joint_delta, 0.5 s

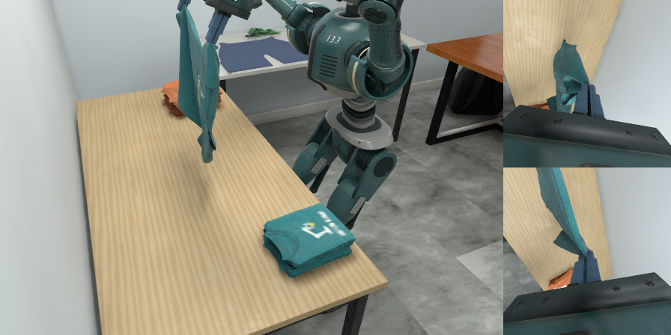R joints 132 29 -96 75 -76 97 -44, 529 -159 1329, 42 0 -91, 91 0 42, 3. L joints 148 29 -122 77 -52 78 131, 527 162 1328, 42 -16 -90, 91 7 41, 2. Torso joints 427. Base. Camera 777 1102 1619, -29 -77 -57, -94 35 0

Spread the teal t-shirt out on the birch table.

R499497500497500500499499 L499501500499500500498498 B483462499
